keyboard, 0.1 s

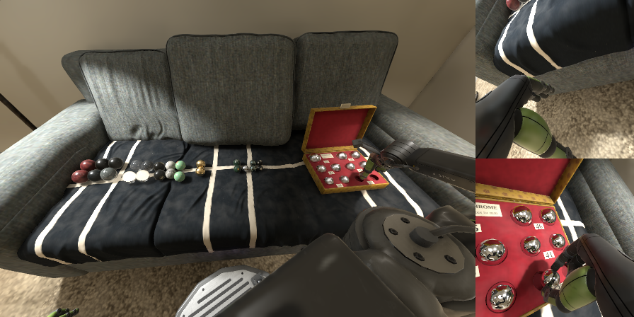R 519 506 419, 1 100 -1, 64 0 77, 15, tips 15 26 124, 15 68 125, 7 45 63, -10 43 56, -22 42 51. L -427 605 -43, 0 100 0, 50 0 -87, 96, tips 15 12 123, 21 -106 124, 4 -106 125, -13 -107 122, -28 -104 102. Base. Head -30 45. Camera 580, 0 71 71, 100 0 0

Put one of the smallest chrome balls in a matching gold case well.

R> d1 f6 w1 x15
